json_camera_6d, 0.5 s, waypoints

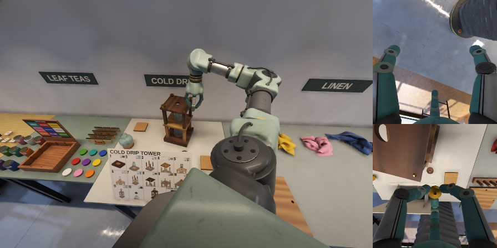R 38 -95 692, -3 76 65, 84 38 -39, 22, tips 0 -19 146, 17 9 146, -17 9 146. L -356 575 -137, 0 73 68, 55 -57 61, 142, tips 0 82 147, 71 -41 147, -71 -41 147. Base. Head -57 43. Camera 776, 0 -73 -69
{"right": {"position": [0.038, -0.095, 0.692], "rotation": [0.545, -0.534, 0.646, 0.838, 0.379, -0.394], "gripper": 0.022, "thumb": [0.000, -0.019, 0.146], "index": [0.017, 0.009, 0.146], "middle": [-0.017, 0.009, 0.146]}, "left": {"position": [-0.356, 0.575, -0.137], "rotation": [-0.836, -0.375, 0.400, 0.548, -0.572, 0.610], "gripper": 0.142, "thumb": [0.000, 0.082, 0.147], "index": [0.071, -0.041, 0.147], "middle": [-0.071, -0.041, 0.147]}, "base": [0.000, 0.000, 0.000], "head": [-0.991, 0.755]}

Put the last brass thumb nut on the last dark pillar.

{"right": {"position": [-0.013, -0.107, 0.715], "rotation": [0.315, -0.652, 0.689, 0.949, 0.222, -0.224], "gripper": 0.007, "thumb": [0.000, -0.010, 0.143], "index": [0.008, 0.003, 0.142], "middle": [-0.009, 0.004, 0.142]}, "left": {"position": [-0.357, 0.576, -0.137], "rotation": [-0.836, -0.375, 0.401, 0.549, -0.572, 0.609], "gripper": 0.142, "thumb": [0.000, 0.082, 0.147], "index": [0.071, -0.041, 0.147], "middle": [-0.071, -0.041, 0.147]}, "base": [0.000, 0.000, 0.000], "head": [-0.990, 0.755]}
